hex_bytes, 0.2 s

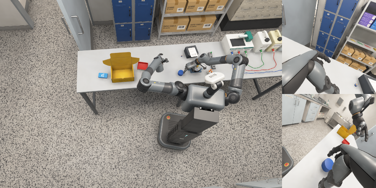R 540 1644 930, -2 100 -3, -99 -2 -14, 54, tips 17 -2 123, 28 94 125, 6 44 74, -13 40 67. L 282 1540 1011, 67 59 44, 61 -11 -78, 53, tips 17 1 123, 28 -93 125, 6 -44 75, -13 -40 67. Base. Camera 2639, 3 93 38, 100 -3 0

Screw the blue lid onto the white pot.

77E8EE80281D7F562670B80080080080080080080080080080080080080080080080080080072E800800800800800800800800800800800800800800800
